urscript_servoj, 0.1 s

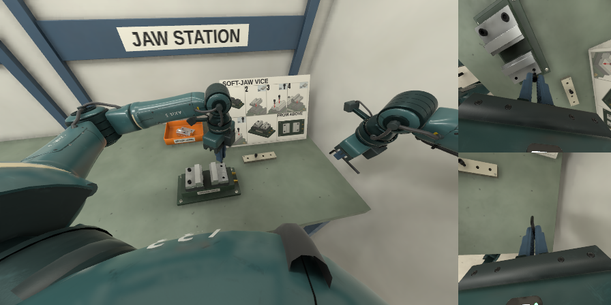R joints 89 46 -88 105 -109 78 11, 530 -185 175, 37 3 -93, 71 -65 26, 5. L joints 71 44 -72 110 -102 99 144, 430 178 131, 1 1 -100, 99 -15 1, 11. Torso joints 391. Base. Head 20 46. Camera 105 28 520, 65 24 -72, 35 -94 0
servoj([1.5491, 0.8022, -1.5391, 1.8304, -1.8965, 1.3655, 0.1885]) # right
rq_move(244) # right
servoj([1.2430, 0.7702, -1.2538, 1.9185, -1.7732, 1.7312, 2.5145]) # left
rq_move(230) # left
set_torso([0.391])
set_base([0.000, 0.000, 0.0000])
set_head([0.3531, 0.8028])

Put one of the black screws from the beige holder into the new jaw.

rq_move(255) # right
servoj([1.2373, 0.7702, -1.2570, 1.9175, -1.7795, 1.7255, 2.5131]) # left
rq_move(255) # left
set_base([0.000, 0.000, 0.0004])
